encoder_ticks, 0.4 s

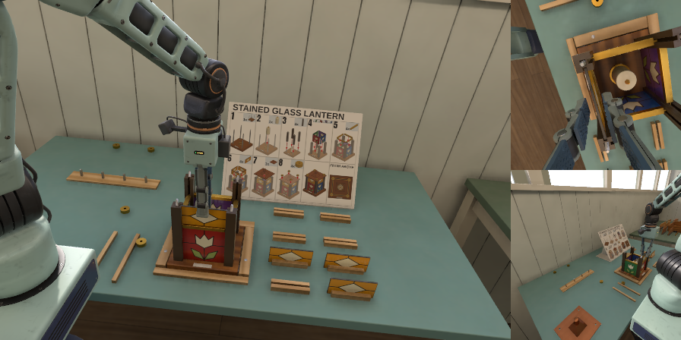R joints -56 -17 -101 126 -21 53 58, 241 -282 189, 0 0 -100, 100 0 0, 22. Torso joints 357. Base. Camera -375 -400 657, 86 2 -51, 7 -99 8
1413,1855,903,3478,1805,2649,2703,22,357,0,0,2048

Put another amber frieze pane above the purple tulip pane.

1441,1859,928,3383,1830,2744,2658,42,357,0,0,2048
